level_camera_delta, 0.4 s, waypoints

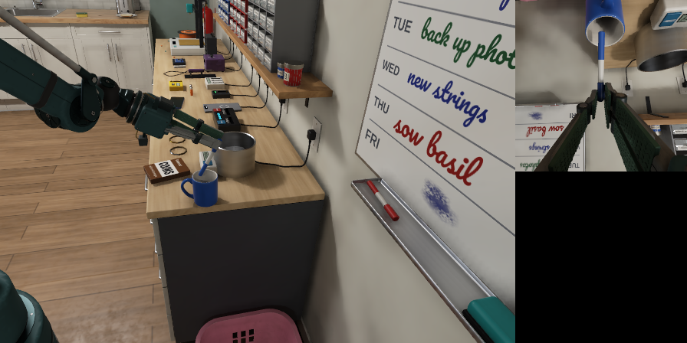R -107 451 861, 86 48 18, -17 -6 98, 15. Camera 676, 3 54 84, 100 -5 0

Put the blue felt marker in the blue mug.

R500556503502500500485
